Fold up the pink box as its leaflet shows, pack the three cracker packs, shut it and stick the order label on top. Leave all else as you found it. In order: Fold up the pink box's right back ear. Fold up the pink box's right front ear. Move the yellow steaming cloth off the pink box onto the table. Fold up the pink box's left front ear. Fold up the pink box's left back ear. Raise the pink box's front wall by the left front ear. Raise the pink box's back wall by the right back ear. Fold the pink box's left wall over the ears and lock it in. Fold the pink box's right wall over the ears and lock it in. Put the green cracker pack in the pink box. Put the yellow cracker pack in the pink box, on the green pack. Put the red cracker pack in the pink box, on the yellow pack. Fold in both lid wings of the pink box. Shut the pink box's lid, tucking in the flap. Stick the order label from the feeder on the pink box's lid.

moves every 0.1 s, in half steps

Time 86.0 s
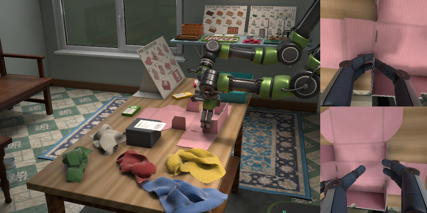C522 R544649649477597499532508594038t500472645i512527647m488528647e637600650 L550663597490599504538500593000t500506642i512492646m488493645e619602548

R481558564515512484500
R494558534
R503556515503504487500
hold
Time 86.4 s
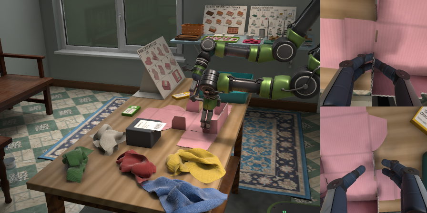C522 R541649657479598507537501593036t500472645i512526647m488526646e633598652 L550663597490599504538500593000t500506642i512492646m488493645e619602548

hold
hold
hold
R510580500499500489500t500504500i500495500m500496500
R509604502500502490500 L507550498
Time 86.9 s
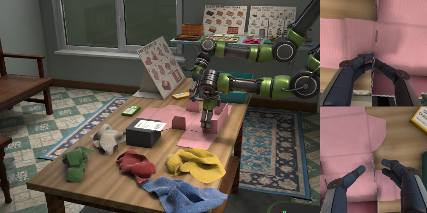C522 R541650658479597508538500592035t500473645i512526647m488525646e633598652 L550663597489599504538500593000t500506642i512492646m488493645e619602548

R510616500t500504500i500495500m500496500
R512608497t500504500i500495500m500496500
R515592497t500504500i500495500m500496500
R516578495t500504500i500495500m500496500
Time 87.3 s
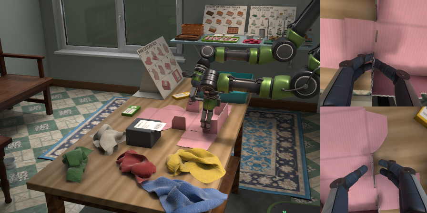C522 R540657658478597510539500592024t500478645i512519647m488520646e633598652 L550663597490599504538500593000t500506642i512492646m488493645e619602548

Rt500504500i500495500m500496500
Rt500504500i500495500m500496500
Rt500504500i500495500m500496500
Rt500504500i500495500m500496500
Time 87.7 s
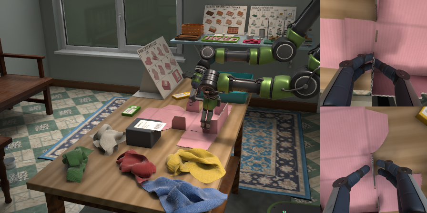C522 R540658658478597510539500592014t500483645i512514647m488516646e633598652 L550663597489599504538500593000t500506642i512492646m488493645e619602548

Rt500504500i500495500m500496500
Rt500504500i500495500m500496500
Rt500504500i500495500m500496500
Rt500504500i500495500m500496500
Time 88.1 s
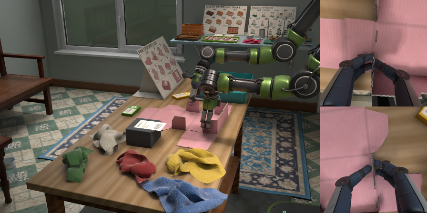C522 R540658658478597510539500592005t500488645i512508647m488512646e633598652 L550663597489599504538500593000t500506642i512492646m488493645e619602548

Rt500504500i500496500m500495500
Rt500499500i500499499m500495500
Rt500499500m500495500
Rt500507497i500493497m500496498 L507548498
